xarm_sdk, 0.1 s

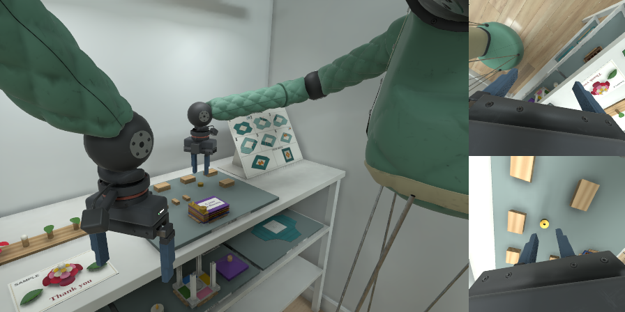R 745 -109 78, 0 1 -100, -94 -33 0, 36. L 433 374 136, 0 0 -100, 93 36 0, 110. Base. Camera 93 570 442, 56 -77 -31, -80 -60 3
right.set_servo_cartesian([744.9, -109.2, 78.3, 179.9, 0.4, -70.8])
right.set_gripper_position(275)
left.set_servo_cartesian([432.6, 373.9, 136.1, 180.0, 0.3, 111.3])
left.set_gripper_position(850)
base.move(0.0, 0.0, 0.0)

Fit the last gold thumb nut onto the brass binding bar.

right.set_servo_cartesian([750.2, -114.7, 77.9, 180.3, 0.2, -62.3])
left.set_servo_cartesian([432.2, 374.2, 136.0, 180.0, 0.3, 111.2])
